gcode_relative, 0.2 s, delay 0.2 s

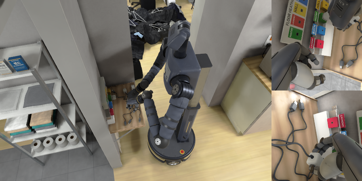R 402 -66 93, 29 -37 -88, 74 67 -4, 26, tips 15 28 124, 23 69 125, 5 69 125, -10 43 55, -22 42 51. L 392 114 205, 23 29 -93, -79 61 0, 15, tips 15 -26 125, 15 -68 125, 6 -44 74, -10 -40 66, -21 -39 60. Base. Camera 331 887 1385, 1 -63 -78, -100 5 -6

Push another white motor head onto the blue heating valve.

T1 G91 G1 X14.8 Y4.4 Z-7.9 A-0.3 B0.0 C9.8 S11.5
T2 G91 G1 X0.0 Y0.0 Z0.0 A0.0 B0.0 C0.0 S15.3
